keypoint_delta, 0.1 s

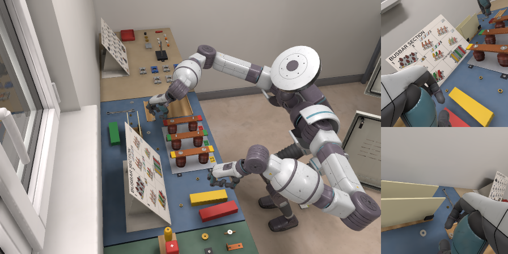R -162 1141 1376, -4 100 2, -83 -5 56, 13, tips 24 35 133, 26 82 135, 9 54 92. L 152 1097 863, 0 100 0, 98 0 -22, 6, tips 24 -39 133, 27 -78 135, 9 -54 93. Base. Camera 1262, 1 66 75, 100 -2 0

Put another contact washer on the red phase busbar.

R481508498494501504507501506t500500500i500500500m500500500 L500500500t500500500i500500500m500500500 B500500500
